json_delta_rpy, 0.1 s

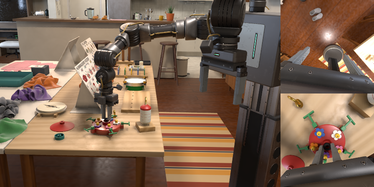R 574 -362 68, 0 0 -100, -47 88 0, 24. L 544 295 369, 0 0 -100, 0 -100 0, 110. Base. Camera 1104 792 597, -50 -81 -31, -85 52 2

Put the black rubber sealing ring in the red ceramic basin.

{"right": {"position": {"x": 0.2, "y": 0.1, "z": -1.4}, "grip": 0.00}}
